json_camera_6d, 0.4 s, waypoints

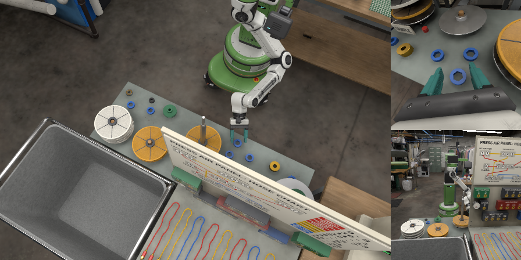R 235 56 1588, 1 96 28, -100 1 1, 62. Base. Camera 1548, -1 -37 -93
{"arm": {"position": [0.235, 0.056, 1.588], "rotation": [-0.007, 0.280, -0.960, -1.000, 0.011, 0.010], "gripper": 0.062}, "base": [0.000, 0.000, 0.000]}

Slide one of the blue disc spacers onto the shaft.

{"arm": {"position": [0.235, 0.069, 1.613], "rotation": [0.013, 0.280, -0.960, -0.999, 0.040, -0.002], "gripper": 0.022}, "base": [0.000, 0.000, 0.000]}
